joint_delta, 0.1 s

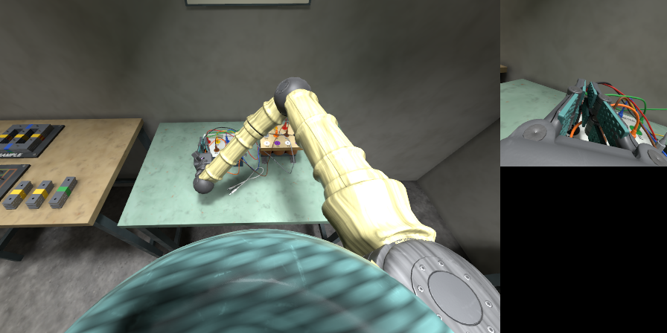R joints 89 11 45 103 -5 105 133, 797 20 158, 99 -15 6, -15 -99 2, 7. Torso joints 789. Base. Head -16 53. Camera 121 -21 809, 58 -17 -80, -28 -96 0

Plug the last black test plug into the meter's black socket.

R497500500499501497501501 B500500500 E500500
